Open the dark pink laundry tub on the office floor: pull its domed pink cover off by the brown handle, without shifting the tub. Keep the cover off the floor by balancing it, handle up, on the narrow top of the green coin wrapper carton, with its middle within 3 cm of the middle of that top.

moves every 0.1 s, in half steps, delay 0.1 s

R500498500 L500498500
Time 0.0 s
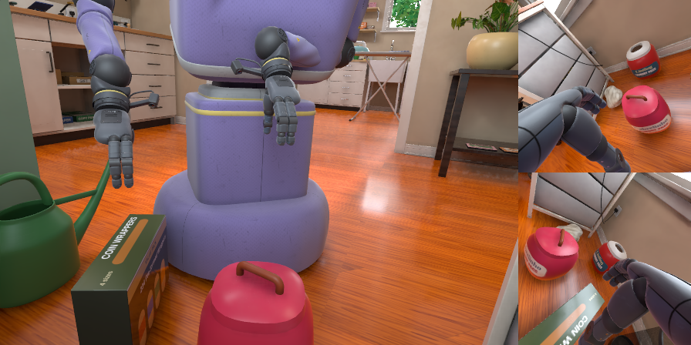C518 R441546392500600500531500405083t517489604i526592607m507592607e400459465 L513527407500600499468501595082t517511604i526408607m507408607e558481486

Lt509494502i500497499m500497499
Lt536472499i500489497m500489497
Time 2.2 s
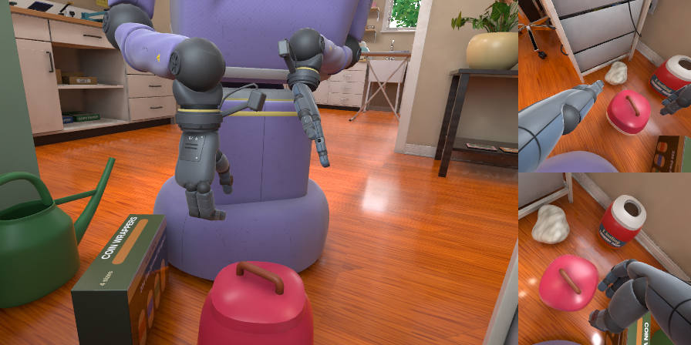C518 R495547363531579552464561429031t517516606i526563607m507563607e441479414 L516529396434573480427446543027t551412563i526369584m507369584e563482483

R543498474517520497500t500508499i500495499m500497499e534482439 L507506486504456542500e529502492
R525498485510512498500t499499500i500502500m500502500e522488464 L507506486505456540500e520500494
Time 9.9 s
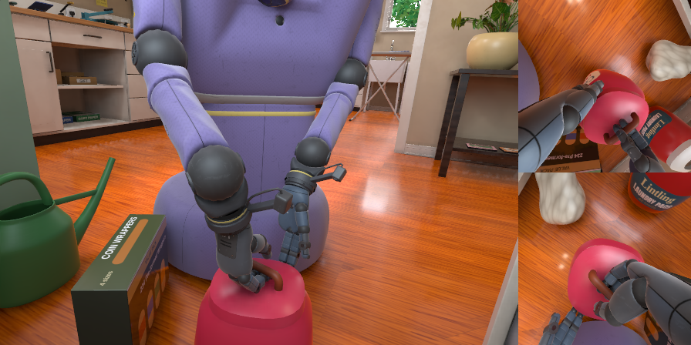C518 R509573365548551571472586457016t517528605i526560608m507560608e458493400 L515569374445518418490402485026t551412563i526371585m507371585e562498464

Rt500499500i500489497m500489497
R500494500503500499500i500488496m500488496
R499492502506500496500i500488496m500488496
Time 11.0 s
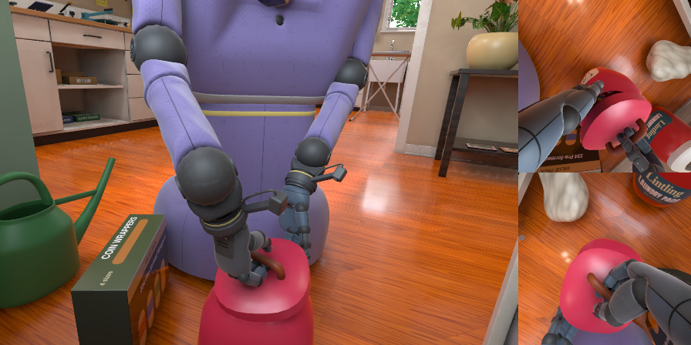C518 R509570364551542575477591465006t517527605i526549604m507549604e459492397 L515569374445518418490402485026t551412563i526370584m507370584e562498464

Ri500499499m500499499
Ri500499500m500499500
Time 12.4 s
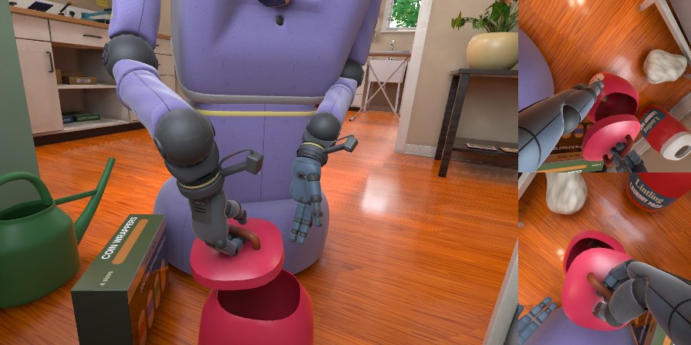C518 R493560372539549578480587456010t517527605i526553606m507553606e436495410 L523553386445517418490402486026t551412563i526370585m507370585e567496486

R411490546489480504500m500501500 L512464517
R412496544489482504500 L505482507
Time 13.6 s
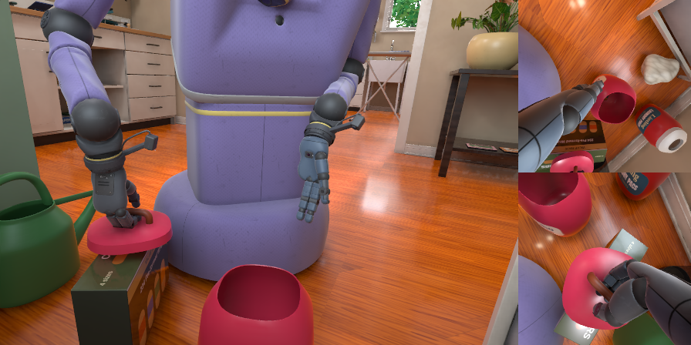C518 R441570398505567574496574433011t517527605i526553607m507553607e401481432 L525547389445517418490401486026t551412563i526370584m507370584e568495490

hold
hold
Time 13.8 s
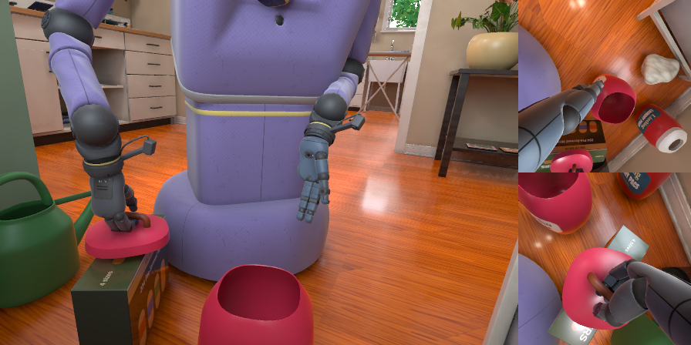C518 R440571398505568573496574432011t517527605i526553607m507553607e401481432 L525547389445517418490401486026t551412563i526370584m507370584e568495490

R502498501
hold
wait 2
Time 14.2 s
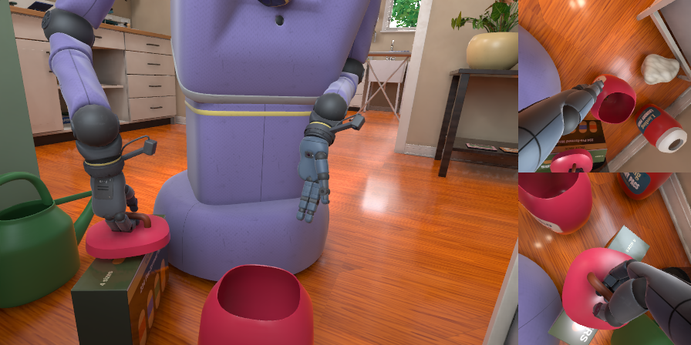C518 R440571398505568573496574432011t517527605i526553607m507553607e401481432 L525547389445517418490401486026t551412563i526370584m507370584e568495490

R500510500
R499522502
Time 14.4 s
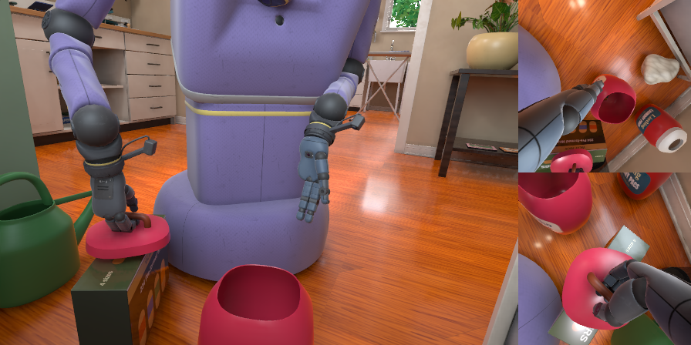C518 R440572398505568573496574432011t517527605i526553607m507553607e402482432 L525547389445517418490401486026t551412563i526370584m507370584e568495490

R499522502
R498518499
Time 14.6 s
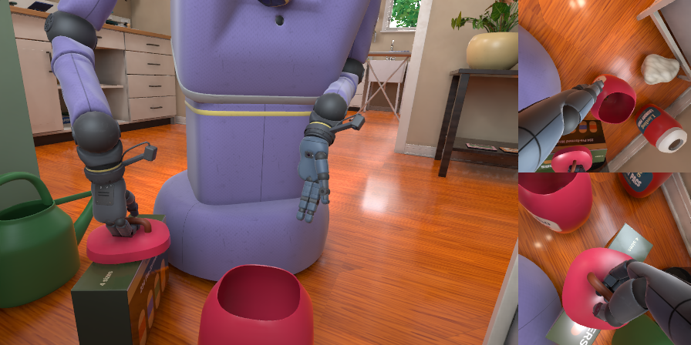C518 R440574398505568574496574433011t517527605i526553607m507553607e403482432 L525547389445517418490401486026t551412563i526370584m507370584e568495490

R500516500
R499512502
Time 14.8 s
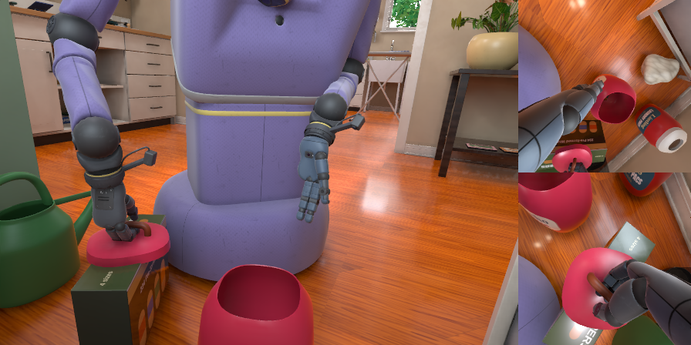C518 R440577398505568573496573432010t517527605i526552606m507552606e404483431 L525547389445517418490401486026t551412563i526370584m507370584e568495490

R500510504i500501500m500501500
Ri500502500m500502500
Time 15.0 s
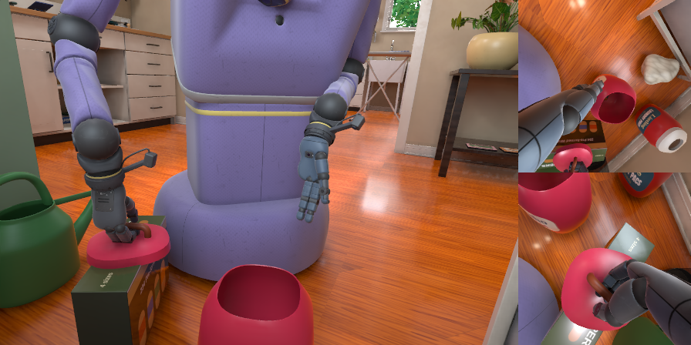C518 R440577398505569572496572431009t517527605i526551606m507551606e405484431 L525547389445517418491401486026t551412563i526370584m507370584e568495490

Ri500503501m500503501
Ri500504501m500504501
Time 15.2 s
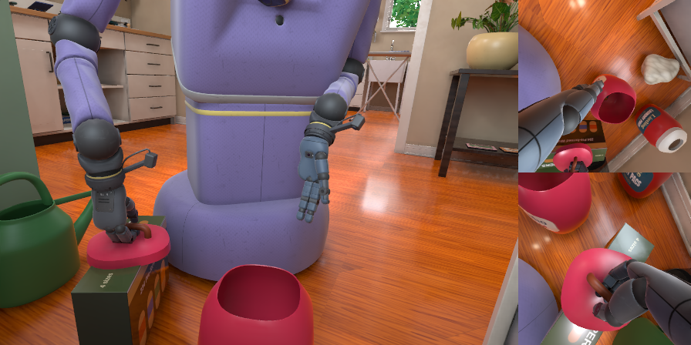C518 R440577398505569572496572431009t517527605i526551606m507551606e405484432 L525547389445517418491401486026t551412563i526370584m507370584e568495490

R499504506t500497500i500508501m500508501
R498500508i500509501m500509501
R499498511t500495500i500512500m500512500
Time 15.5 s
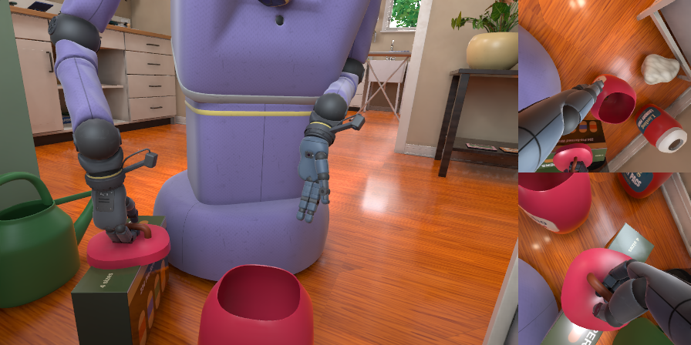C518 R440577398505569572496572431013t516525605i526553606m507553606e404483432 L525547389445517418491401486026t551412563i526370584m507370584e568495490

R499496511t500495500i500513500m500513500
R500496509504498502500t500495500i500514501m500514501
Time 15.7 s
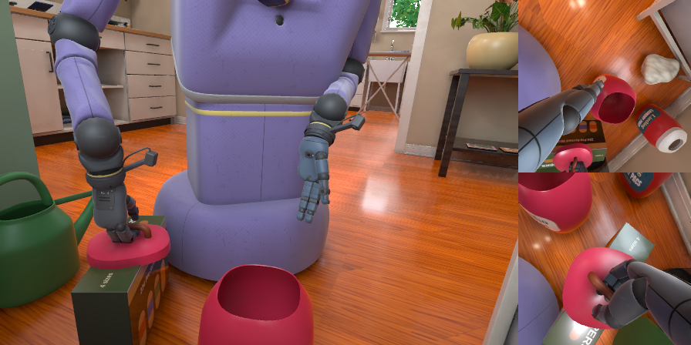C518 R441577399505569572496573431017t516523605i526556605m507556605e404483432 L525547389445517418491401486026t551412563i526370584m507370584e568495490

R502498505504486511500t500496500i500513501m500513501
R504498502502472519500i500512501m500512501
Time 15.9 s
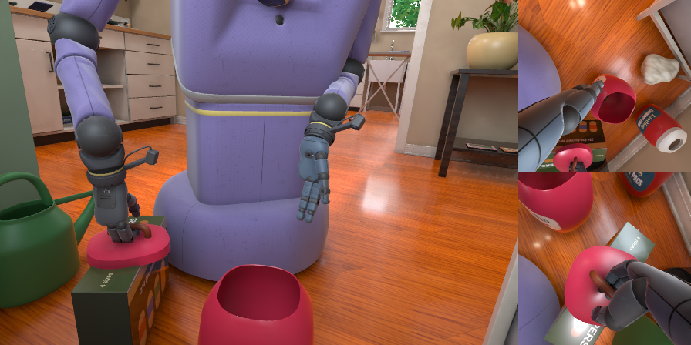C518 R441576399500568573497573432025t516520605i526561605m507561605e404483432 L525547389445517418490401486026t551412563i526370584m507370584e568495490

R504500502500464522500
R502500501499464520500i500510502m500510502
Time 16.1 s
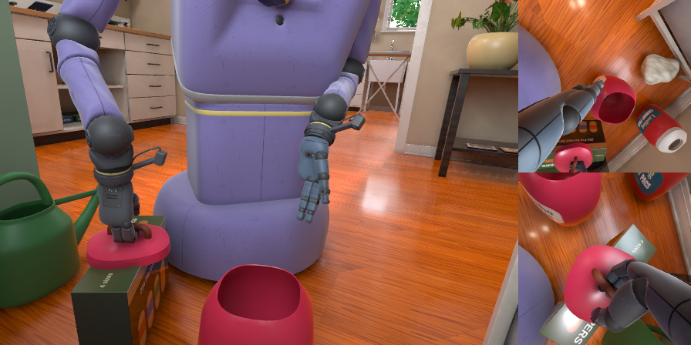C518 R441575399485568572500573431028t516519605i526562605m507562605e406484430 L525547389445517418490401486026t551412563i526370584m507370584e568495490

R500502500498466513500
R498504499500476500500i500509503m500509503
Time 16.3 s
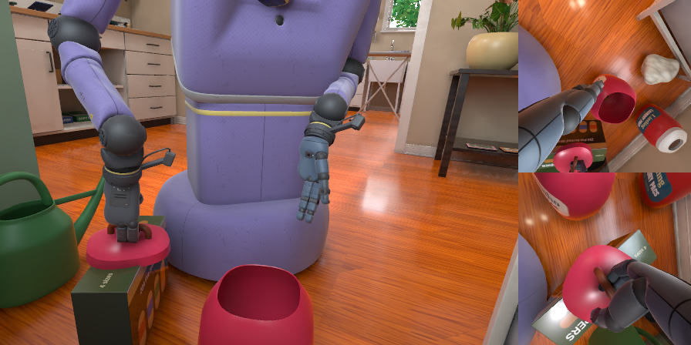C518 R441575399473568568506572431028t516519605i526563605m507563605e406485428 L525547389445517418491401486026t551412563i526370584m507370584e568495490

R492504498506512474500
R488504497511550454500i500509503m500509503
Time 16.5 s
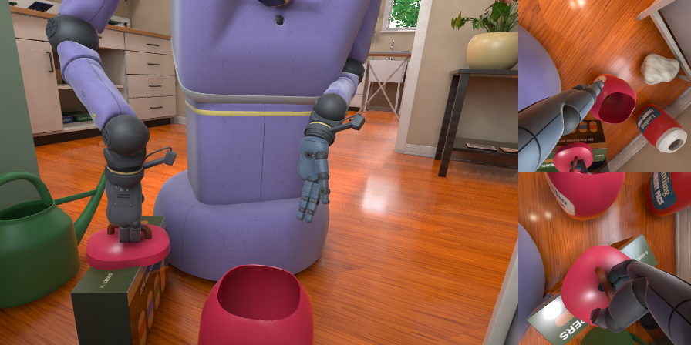C518 R441575399474568569511572432028t516519605i526562605m507562605e406485428 L525547389445517418491401486026t551412563i526370584m507370584e568495490

R490502493504568460500
R495502496500574473500
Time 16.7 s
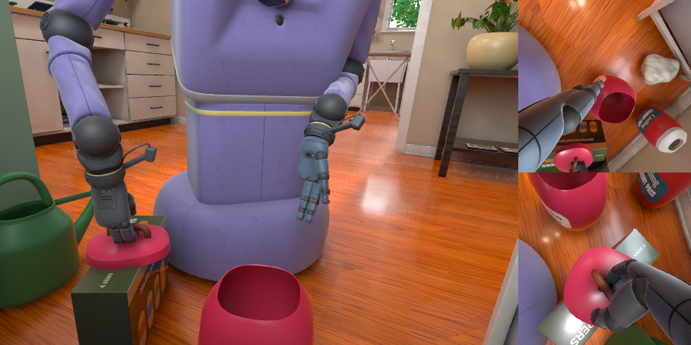C518 R440575398510568573505573432028t516519605i526562606m507562606e402481431 L525547389445517418491401486026t551412563i526370584m507370584e568495490

R499504497500568487500
R501504498500552500500
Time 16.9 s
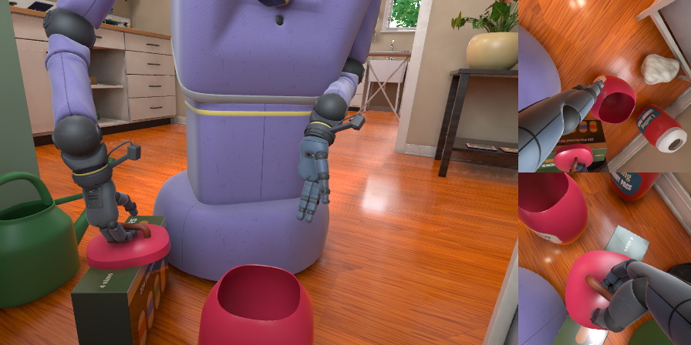C518 R440575397531567567491573432028t516519605i526562606m507562606e402481436 L525547389445517418491401486026t551412563i526370584m507370584e568495490

R508506497508506524500
R510506494514462545500
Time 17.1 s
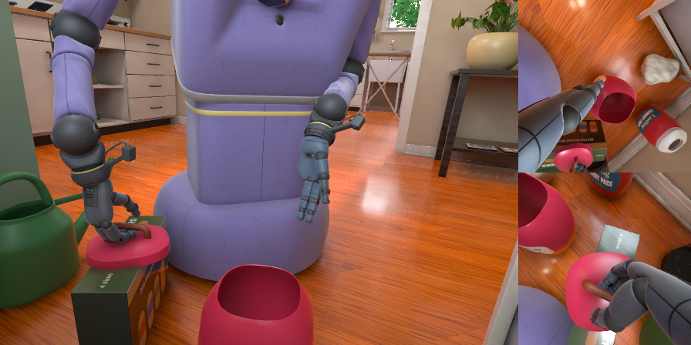C518 R441575396529568567482573434028t516519605i526562606m507562606e403482435 L525547389445517418490401486026t551412563i526370584m507370584e568495490

R506504492509440542500i500504501
R501502494504434529500m500510502
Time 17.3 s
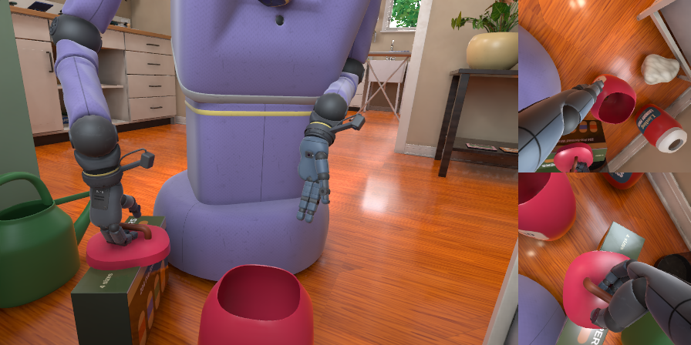C518 R442575396509568573483573434027t516519605i526561606m507561606e405484432 L525547389445517418491401486026t551412563i526370584m507370584e568495490

R496502498502440514500m500509502
R496504500500452500500m500505501
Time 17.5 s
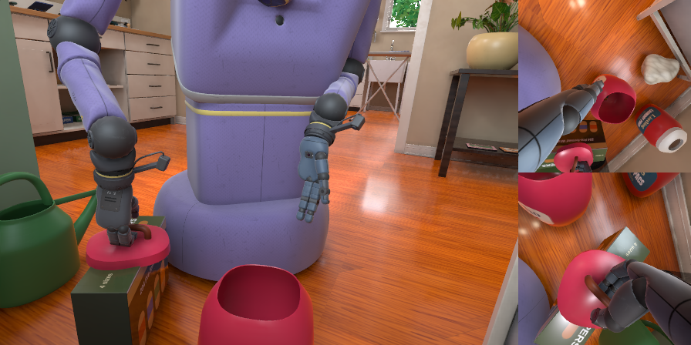C518 R441575395482567572497573431027t516519605i526561606m507561606e407485425 L525547389445517418490401486026t551412563i526370584m507370584e568495490

R488504501505484471500i500506501m500502500
R485504499509518449500m500502500e478486514
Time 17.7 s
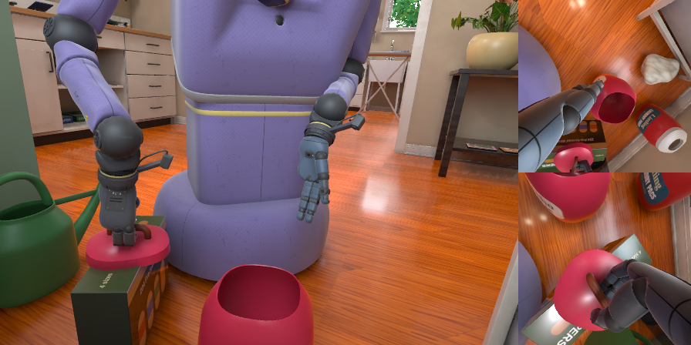C518 R440575394483568571509573432026t516518605i526560606m507560606e405484425 L525547389445517418491401486026t551412563i526370584m507370584e568495490

R488502497507536457500e491494527
R495500497502540477500i500506502m500503501
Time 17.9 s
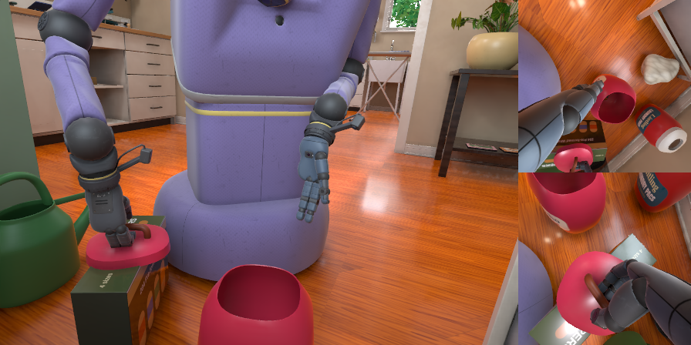C518 R439575394504567574513573433025t516518605i526559606m507559606e403483428 L525547389445517418491401486026t551412563i526370584m507370584e568495490

R498498499500526491500i500504501m500504501
R499496502501510498500i500503501
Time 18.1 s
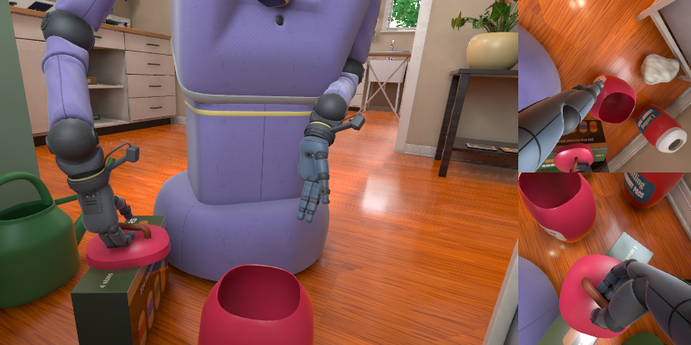C518 R439575393514567573509573432025t516519605i526559606m507559606e403483429 L525547389445517418490401486026t551412563i526370584m507370584e568495490

R499496502m500505501
hold
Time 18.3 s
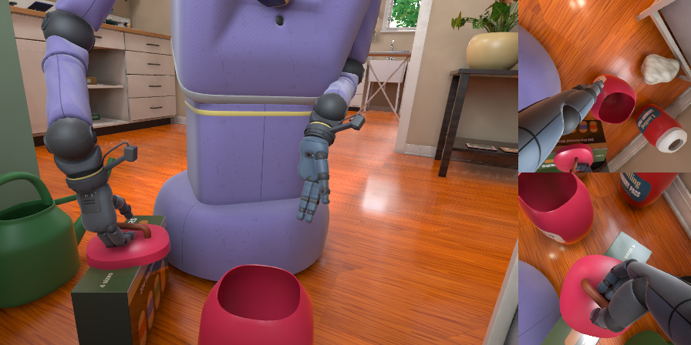C518 R439575393515567573508573432026t516519605i526560606m507560606e403482430 L525547389445517418490401486026t551412563i526370584m507370584e568495490

R499498502m500505502
Rm500506502
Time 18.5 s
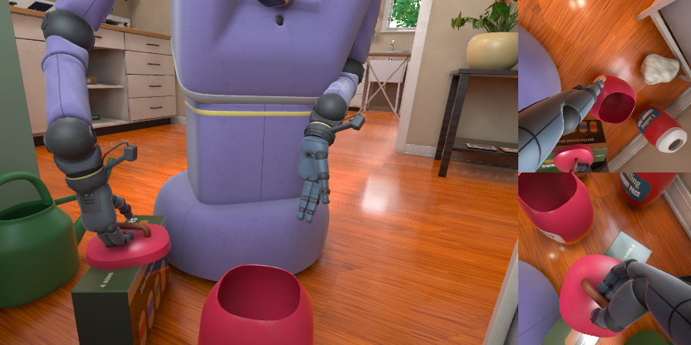C518 R440575393515567573508573432026t516519605i526560606m507560606e403482430 L525547389445517418490401486026t551412563i526370584m507370584e568495490

hold
R497498501t500498500i500504500m500508501
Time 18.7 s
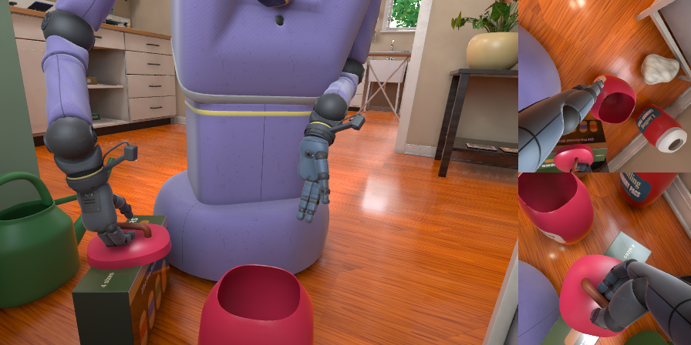C518 R440575393515567573508573432026t516519605i526560606m507560606e403482430 L525547389445517418490401486026t551412563i526370584m507370584e568495490

R496492494m500509501
R495486487t501496500i500505500m500511501
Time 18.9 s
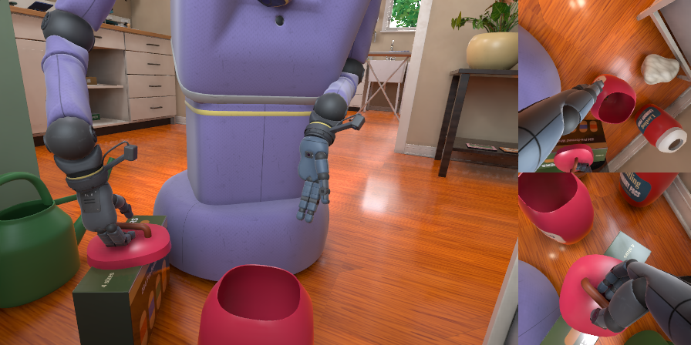C518 R440574393515566573508573432028t516518605i526562606m507562606e403482430 L525547389445517418490401486026t551412563i526370584m507370584e568495490

R495474478t501490500i500510500m500518500
R495462473m500517499
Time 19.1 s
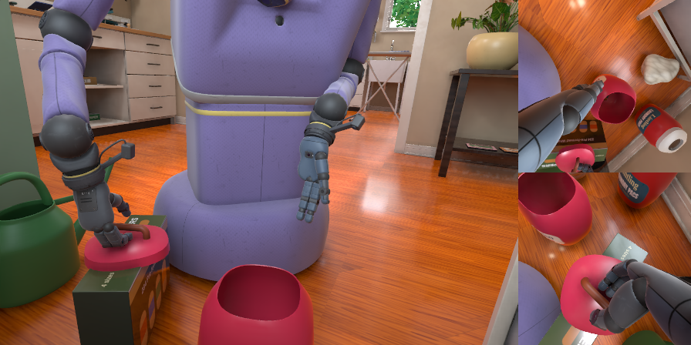C518 R439572390515567573508573432039t517515606i526569607m507569607e401482428 L525547389445517418490401486026t551412563i526370584m507370584e568495490

R493446472t500493500m500507500
R493428472m500500499
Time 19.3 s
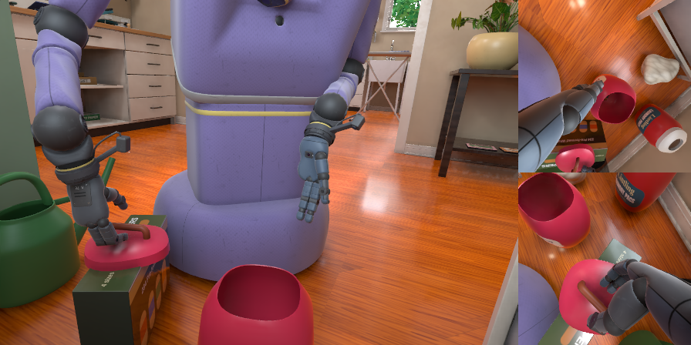C518 R438566387515567573508573432051t517509606i526576606m507576606e399480427 L525547389445517418490401486026t551412563i526370584m507370584e568495490

R493420477m500498500
R496418480m500498500
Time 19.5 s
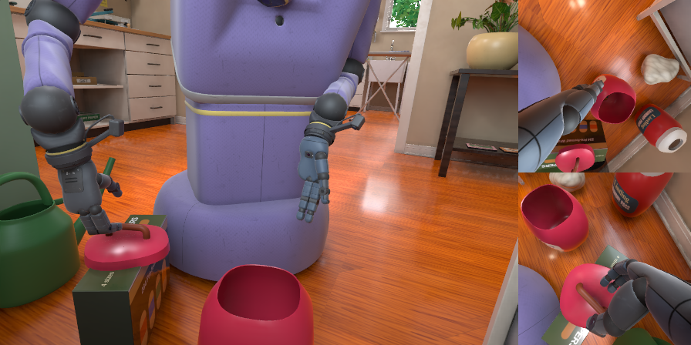C518 R437558384515567573508573432051t517508606i526574606m507574606e395476426 L525547389445517418490401486026t551412563i526370584m507370584e568495490

R497432488
R500448491
